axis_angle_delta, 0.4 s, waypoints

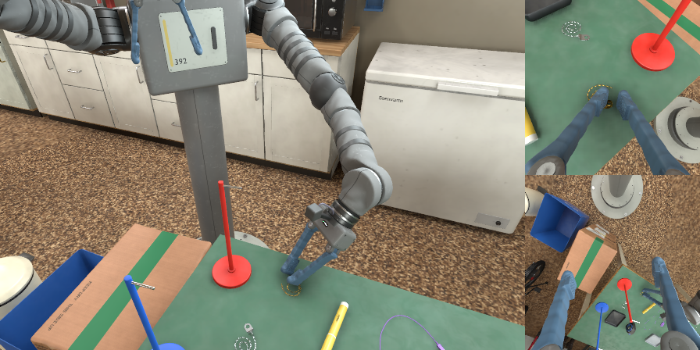R 323 -105 416, 0 0 -100, 0 100 0, 124. L 700 38 19, 3 -67 -74, -100 -1 -4, 15. Camera 1142 -181 646, -76 27 -59, 36 93 -3

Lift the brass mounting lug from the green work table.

right position: 0.0 0.0 0.0
left position: 0.0 0.0 -0.2; rotation: 0.79 0.55 -0.26 0.1; gripper: 0.0
